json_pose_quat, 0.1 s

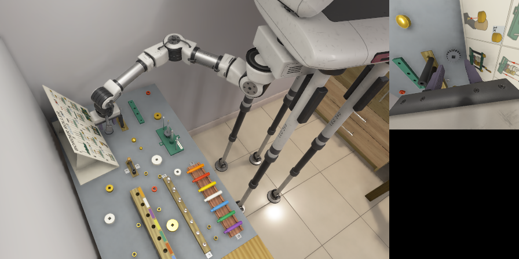R 829 -131 56, 6 -20 -98, 96 28 0, 48. Base. Camera 761 652 1056, -25 -54 -81, -95 29 10
{"arm": {"position": [0.829, -0.131, 0.056], "rotation": [0.082, 0.596, 0.796, -0.062], "gripper": 0.048}, "base": [0.000, 0.000, 0.000]}

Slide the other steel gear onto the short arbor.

{"arm": {"position": [0.829, -0.131, 0.047]}}
